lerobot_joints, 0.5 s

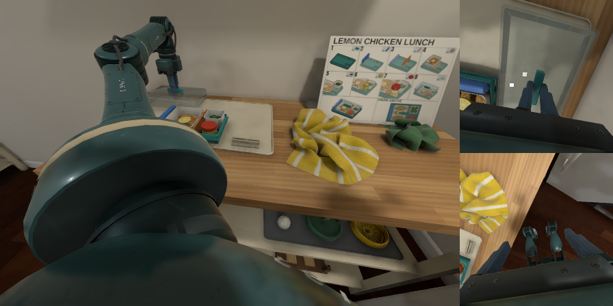R joints 141 9 -110 73 -40 98 -122, 416 -18 247, 0 0 -100, 0 -100 0, 110. L joints -5 103 5 35 -83 101 -97, 234 779 80, -1 0 -100, 69 72 -1, 15. Torso joints 266. Base. Head 58 42. Camera 74 71 321, 39 63 -67, 85 -53 0
{"right_j1.pos": 141.2, "right_j2.pos": 9.4, "right_j3.pos": -109.6, "right_j4.pos": 72.8, "right_j5.pos": -39.8, "right_j6.pos": 98.2, "right_j7.pos": -122.0, "right_grip.pos": 100, "left_j1.pos": -4.8, "left_j2.pos": 103.1, "left_j3.pos": 4.6, "left_j4.pos": 34.9, "left_j5.pos": -82.7, "left_j6.pos": 100.8, "left_j7.pos": -97.0, "left_grip.pos": 14, "t1.pos": 266.2, "forward.pos": 0.0, "left.pos": 0.0, "turn_left.pos": 0.0, "pan.pos": 58.0, "tilt.pos": 41.9}

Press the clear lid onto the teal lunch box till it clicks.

{"right_j1.pos": 141.1, "right_j2.pos": 9.6, "right_j3.pos": -109.6, "right_j4.pos": 73.3, "right_j5.pos": -39.9, "right_j6.pos": 97.8, "right_j7.pos": -121.9, "right_grip.pos": 100, "left_j1.pos": 16.0, "left_j2.pos": 105.7, "left_j3.pos": -6.3, "left_j4.pos": 47.9, "left_j5.pos": -85.8, "left_j6.pos": 108.0, "left_j7.pos": -88.3, "left_grip.pos": 6, "t1.pos": 267.9, "forward.pos": 0.0, "left.pos": 0.0, "turn_left.pos": 0.0, "pan.pos": 58.0, "tilt.pos": 41.9}
